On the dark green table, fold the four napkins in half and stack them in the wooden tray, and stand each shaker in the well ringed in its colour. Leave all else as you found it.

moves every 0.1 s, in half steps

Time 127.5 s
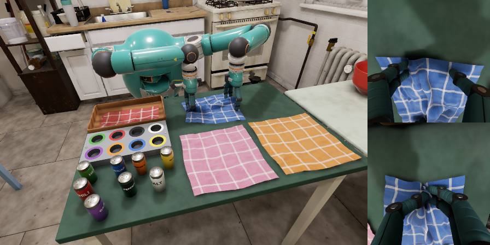C538 R495614427500600499482501598000t500492641i512505644m488502644e421557417 L540613433499600503516503401082t500550645i512451647m488451647e581559495

L500506500
L500508500
L500508500
L500506500
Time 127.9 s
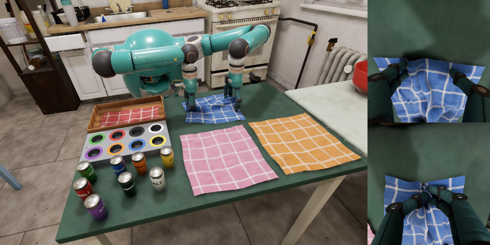C538 R495614427500600499482501598000t500492642i512505644m488503644e421557417 L540615433499600503516503401082t500550645i512451647m488451647e581559495

L500504500
L500504500
Lt500494500i500503500m500503500
Lt500493500i500504500m500504500
R500500500 Lt500494500
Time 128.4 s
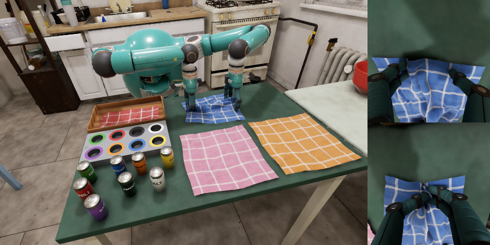C538 R495614427500600499482501598000t500492642i512505644m488503644e421557417 L540615433500600502516502401079t500548645i512452647m488453647e581559495

Li500504500m500504500
Li500504500m500504500
Li500504500m500505500
Lt500501500i500504500
Li500504500m500505500
Li500505500
Lm500505500
Li500505500m500505500
Li500505500
Li500505500m500505500
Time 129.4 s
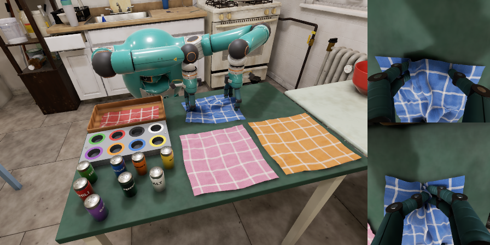C538 R495614427500600499482501598000t500492642i512505644m488503644e421557417 L540615433499600503516503401071t500548645i512459647m488460647e581559495

Li500505500m500505500
Li500505500m500505500
Li500505500m500505500
Lm500505499
Li500505499m500505499
Li500505500m500505500
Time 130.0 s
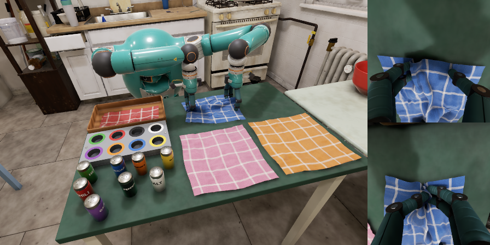C538 R495614427500600499482501598000t500492642i512505644m488503644e421557417 L540615433499600503516503401067t500548645i512462647m488466646e581559495

Li500505500m500505500
Li500505500m500505500
Lm500505500
Li500505500m500505500
Li500505500m500505500
Li500505500m500505500
Li500505500m500505500
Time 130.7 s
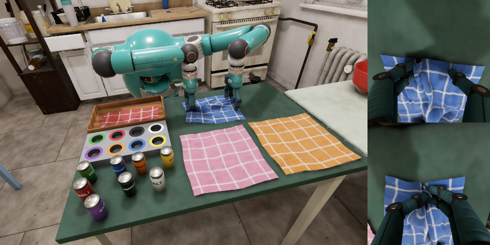C538 R495614427500600499482501598000t500492642i512505644m488503644e421557417 L540615433499600503516503401062t500548645i512467647m488471647e581559495

Li500505500m500506500
Li500506500
Lm500501499
Li500506499
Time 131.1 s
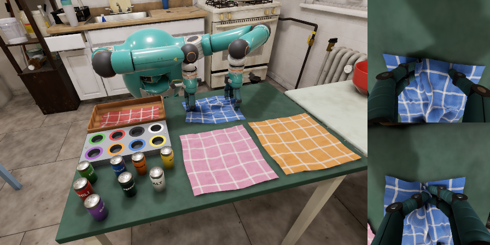C538 R495614427500600499482501598000t500492642i512505644m488503644e421557417 L540615433499600503516503401060t500548645i512472647m488471647e581559495

Li500506499
Li500506500
hold
Lt500498500i500501500
Lt500485499i500509497m500509498
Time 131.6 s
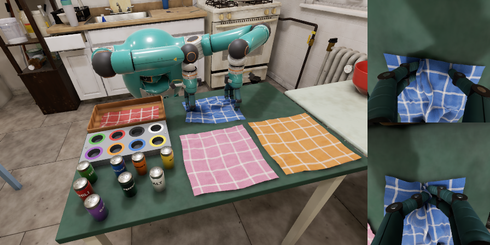C538 R495614427500600499482501598000t500492642i512505644m488503644e421557417 L540615433500600503516503401058t500548645i512474647m488472646e581559495

Lt500472496i500519494m500518495
Lt500464492i500526491m500525492
Lt500469491i500523492m500523493
Lt500479492i500519494m500519494
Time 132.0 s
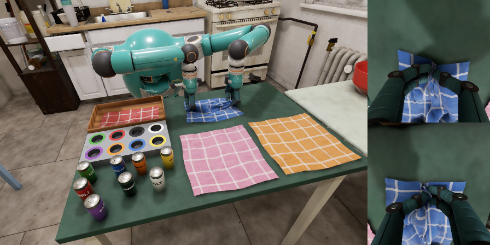C538 R495614427500600499482501598000t500493642i512505644m488503644e421557417 L540615433499600503516503401000t500513639i512498640m488497639e581559495

Lt500487495i500515496m500515496
Lt500487495i500515496m500513496
Lt500485494i500515494m500513495
Lt500483493i500516493m500514494
Lt500482491i500516492m500515493
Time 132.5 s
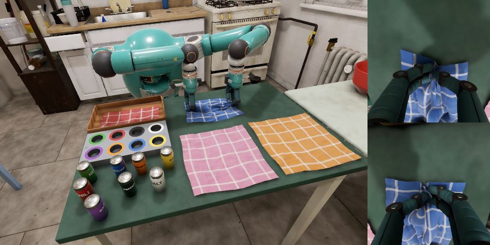C538 R495614427500600499482501598000t500493642i512505644m488503644e421557417 L540615433500600503516503401000t500514641i512501643m488501642e581559495

Lt500481491i500517492m500515493
Li500517491m500515492
Lt500480490i500517491m500515492
Lt500479490i500518491m500516492
R500500500 L501502498
R500498500 L501500498i500518490m500516491
R500496500 L501498498t500478488i500519489m500517490
